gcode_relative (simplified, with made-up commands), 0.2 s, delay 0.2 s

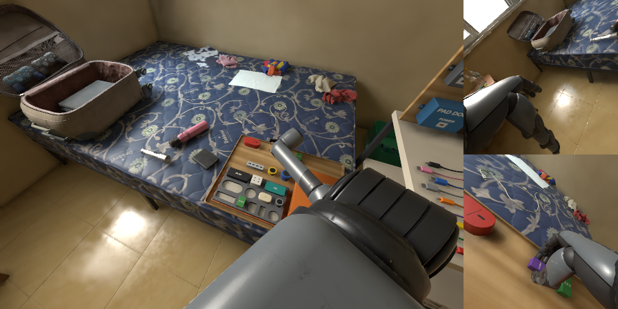R 425 -630 26, -1 0 -100, 49 -87 0, 23, tips 17 27 123, 25 66 124, 6 67 124, -13 40 66. L 419 439 334, 0 0 -100, -100 0 0, 96, tips 17 13 122, 29 -106 123, 6 -107 125, -18 -107 121. Base. Head -38 50. Camera 111 -48 723, 51 -40 -77, -62 -79 0

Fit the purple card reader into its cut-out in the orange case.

T1 G91 G1 X0.0 Y0.0 Z0.0 A0.0 B0.0 C0.0 S4.5
T1 M100 (thumb) 0.5 3.7 -0.8
T1 M100 (index) -0.2 -0.9 0.1
